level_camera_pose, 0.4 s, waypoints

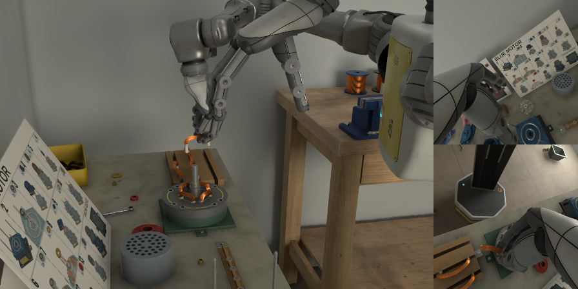R -37 399 1136, -28 92 27, 65 39 -65, 3, tips 17 40 134, 26 60 135, 7 59 135, -11 47 60. L 60 191 669, 0 100 0, 97 0 24, 104, tips 9 10 133, 25 -112 135, 6 -113 135, -11 -113 131. Base. Camera 566, 0 35 94, 100 0 0
R491600534472592527565539435003t500500500i500500500m500500500r500500500 L515548417500600500597500524104t500500500i500500500m500500500r500500500 B500500500

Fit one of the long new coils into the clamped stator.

R496597523462592512587540470000t501514495i499494498m499495498r500499500
